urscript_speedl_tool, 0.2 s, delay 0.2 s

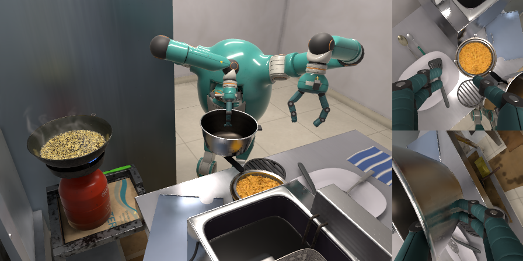R 145 679 1104, -4 80 -59, 9 59 80, 0, tips 0 -8 145, 12 7 147, -12 7 146. L 361 510 858, -10 94 -33, -96 0 30, 50, tips 0 34 146, 12 -34 146, -12 -33 147. Camera 1641, 1 54 84, 100 -2 0

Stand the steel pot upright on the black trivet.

speedl(in_tool([-0.112, 0.014, 0.020, 0.00, -0.45, -0.57]), a=5) # right
rq_move(255) # right
set_thumb([0.000, 0.000, 0.000]) # right
set_index([0.000, 0.000, 0.000]) # right
set_middle([0.000, 0.000, 0.000]) # right
speedl(in_tool([0.000, 0.000, 0.000, 0.00, 0.00, 0.00]), a=5) # left
rq_move(153) # left
set_thumb([0.000, 0.000, 0.000]) # left
set_index([0.000, 0.000, 0.000]) # left
set_middle([0.000, 0.000, 0.000]) # left
